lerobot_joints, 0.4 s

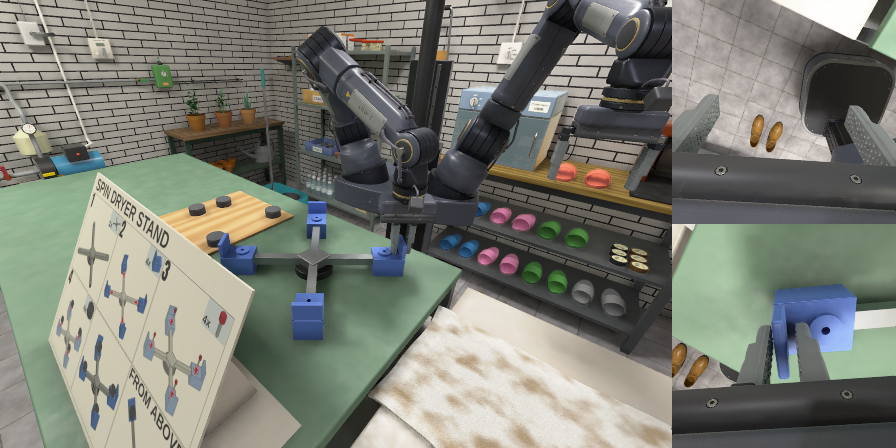R joints -18 58 26 85 -45 62 41, 452 74 882, 0 0 -100, 41 -91 0, 19. L joints 1 1 -16 99 -20 75 -13, 361 384 1067, 0 0 -100, 0 -100 0, 110. Torso joints 504. Base. Camera 1032 157 1250, -81 -34 -48, -39 92 2
{"right_j1.pos": -18.5, "right_j2.pos": 58.3, "right_j3.pos": 26.1, "right_j4.pos": 85.0, "right_j5.pos": -44.5, "right_j6.pos": 61.8, "right_j7.pos": 40.7, "right_grip.pos": 18, "left_j1.pos": 0.5, "left_j2.pos": 0.9, "left_j3.pos": -16.4, "left_j4.pos": 99.0, "left_j5.pos": -19.6, "left_j6.pos": 75.0, "left_j7.pos": -12.6, "left_grip.pos": 100, "t1.pos": 503.9, "forward.pos": 0.0, "left.pos": 0.0, "turn_left.pos": 0.0}

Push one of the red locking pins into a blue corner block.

{"right_j1.pos": -18.9, "right_j2.pos": 52.4, "right_j3.pos": 28.8, "right_j4.pos": 82.5, "right_j5.pos": -40.6, "right_j6.pos": 69.5, "right_j7.pos": 37.7, "right_grip.pos": 18, "left_j1.pos": 0.5, "left_j2.pos": 0.8, "left_j3.pos": -16.4, "left_j4.pos": 99.0, "left_j5.pos": -19.6, "left_j6.pos": 75.1, "left_j7.pos": -12.6, "left_grip.pos": 100, "t1.pos": 503.4, "forward.pos": -0.1, "left.pos": 0.1, "turn_left.pos": 0.0}
